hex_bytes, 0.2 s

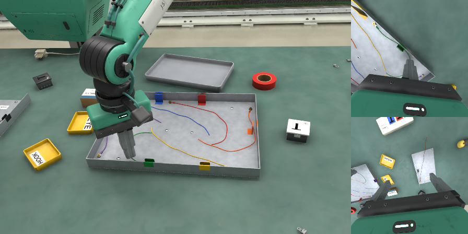R -450 270 577, 0 100 0, -97 0 25, 110. L -134 456 483, 0 100 -1, -91 0 -42, 0. Camera 490, -5 61 79, 100 8 0

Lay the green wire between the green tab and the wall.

8008008008008008000007DE80088480080073CFFE
